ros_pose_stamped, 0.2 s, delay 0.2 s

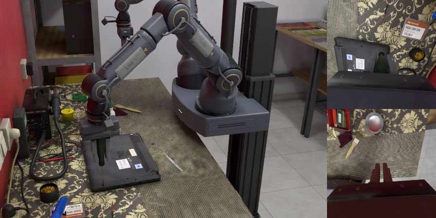R 341 -377 233, 0 0 -100, 0 -100 0, 8. L 529 406 129, 0 0 -100, 99 14 0, 26. Base. Camera 588 1452 747, -22 -89 -41, -97 23 1
right_pose: {position: {x: 0.3414, y: -0.3772, z: 0.2328}, orientation: {x: -1.000, y: -0.002, z: 0.000, w: 0.001}}
right_gripper: {position: 0.0076}
left_pose: {position: {x: 0.5286, y: 0.4064, z: 0.1285}, orientation: {x: 0.654, y: 0.756, z: -0.002, w: 0.001}}
left_gripper: {position: 0.0263}
base: {forward: 0.0000, left: 0.0000, turn_left: 0.000}

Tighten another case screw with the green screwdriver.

right_pose: {position: {x: 0.3415, y: -0.3771, z: 0.2327}, orientation: {x: -1.000, y: -0.002, z: 0.000, w: 0.002}}
right_gripper: {position: 0.0088}
left_pose: {position: {x: 0.5270, y: 0.4062, z: 0.1280}, orientation: {x: 0.255, y: 0.967, z: 0.002, w: 0.000}}
left_gripper: {position: 0.0000}
base: {forward: -0.0001, left: 0.0000, turn_left: 0.000}
